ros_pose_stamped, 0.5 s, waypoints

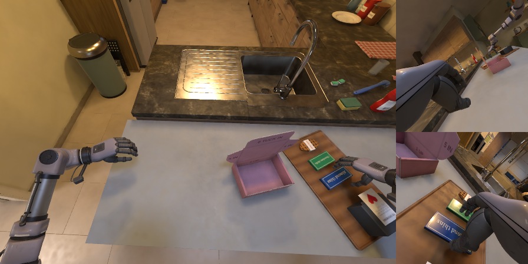R 437 -639 914, 3 2 -100, 91 42 4, 70, tips 15 4 124, 24 90 126, 5 89 125, -15 89 122, -37 88 109. L 490 272 993, 16 -61 -77, -32 71 -63, 26, tips 15 -26 125, 22 -67 125, 5 -67 126, -13 -68 122, -32 -68 109. Base. Head 0 58. Camera 229 0 1597, 53 0 -85, 0 -100 0
right_pose: {position: {x: 0.4365, y: -0.6393, z: 0.9139}, orientation: {x: 0.537, y: 0.843, z: 0.016, w: 0.010}}
right_gripper: {position: 0.0703}
right_thumb: {thumb_x: 0.0154, thumb_y: 0.0042, thumb_z: 0.1242}
right_index: {index_x: 0.0244, index_y: 0.0897, index_z: 0.1255}
right_middle: {middle_x: 0.0050, middle_y: 0.0894, middle_z: 0.1253}
right_ring: {ring_x: -0.0146, ring_y: 0.0893, ring_z: 0.1217}
right_little: {little_x: -0.0366, little_y: 0.0877, little_z: 0.1095}
left_pose: {position: {x: 0.4904, y: 0.2724, z: 0.9930}, orientation: {x: -0.180, y: 0.925, z: -0.335, w: 0.023}}
left_gripper: {position: 0.0262}
left_thumb: {thumb_x: 0.0152, thumb_y: -0.0261, thumb_z: 0.1246}
left_index: {index_x: 0.0223, index_y: -0.0673, index_z: 0.1254}
left_middle: {middle_x: 0.0050, middle_y: -0.0673, middle_z: 0.1257}
left_ring: {ring_x: -0.0126, ring_y: -0.0679, ring_z: 0.1220}
left_little: {little_x: -0.0324, little_y: -0.0678, little_z: 0.1091}
base: {forward: 0.0000, left: 0.0000, turn_left: 0.000}
head: {pan: 0.000, tilt: 1.013}

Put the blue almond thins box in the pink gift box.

right_pose: {position: {x: 0.4382, y: -0.6403, z: 0.8622}, orientation: {x: 0.537, y: 0.844, z: 0.015, w: 0.011}}
right_gripper: {position: 0.0702}
right_thumb: {thumb_x: 0.0155, thumb_y: 0.0042, thumb_z: 0.1242}
right_index: {index_x: 0.0240, index_y: 0.0896, index_z: 0.1255}
right_middle: {middle_x: 0.0050, middle_y: 0.0898, middle_z: 0.1252}
right_ring: {ring_x: -0.0148, ring_y: 0.0892, ring_z: 0.1217}
right_little: {little_x: -0.0370, little_y: 0.0894, little_z: 0.1099}
left_pose: {position: {x: 0.4904, y: 0.2721, z: 0.9930}, orientation: {x: -0.180, y: 0.925, z: -0.335, w: 0.023}}
left_gripper: {position: 0.0269}
left_thumb: {thumb_x: 0.0154, thumb_y: -0.0260, thumb_z: 0.1246}
left_index: {index_x: 0.0225, index_y: -0.0680, index_z: 0.1259}
left_middle: {middle_x: 0.0050, middle_y: -0.0676, middle_z: 0.1251}
left_little: {little_x: -0.0328, little_y: -0.0679, little_z: 0.1091}
base: {forward: 0.0000, left: 0.0001, turn_left: 0.000}
